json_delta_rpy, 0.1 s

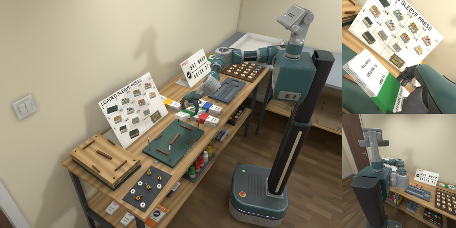R 530 197 195, 0 0 -100, 94 -33 0, 63, tips 15 9 124, 23 88 125, 6 85 125, -10 42 56, -22 41 51. Base. Camera 342 1335 1062, 20 -76 -61, -97 -25 0

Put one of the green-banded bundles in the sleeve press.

{"arm": {"position": {"x": 0.3, "y": -0.1, "z": -0.2}, "grip": 0.50}, "base": {"forward": 6.1, "left": 16.8, "turn_left": 0.0}}
